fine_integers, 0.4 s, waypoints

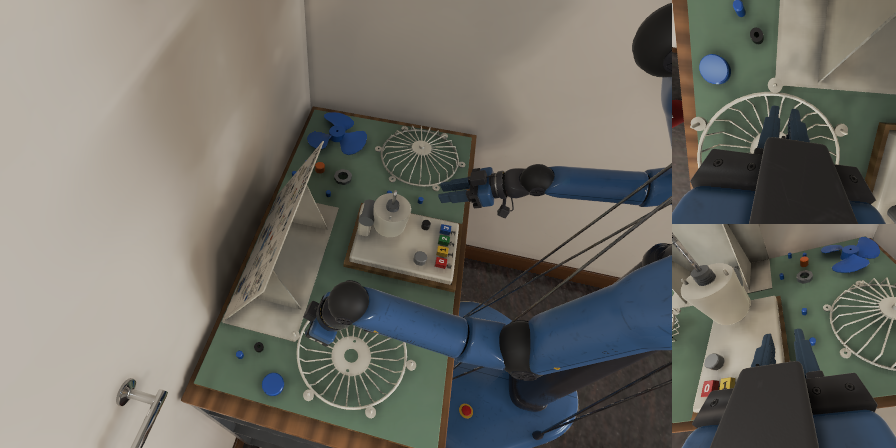R 345 -219 951, 87 -1 -50, -1 -100 0, 30. L 582 216 905, 34 -4 -94, -10 -100 0, 15. Base. Camera 449 524 1806, 15 -55 -82, -97 -26 0
34534,-21864,95133,27132,-184,15677,2976,58169,21584,90462,30685,-1514,5459,1545,0,0,0

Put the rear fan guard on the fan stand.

34540,-21872,95117,27126,-176,15701,2976,58959,21617,85416,30642,-1780,5453,1545,14,9,1
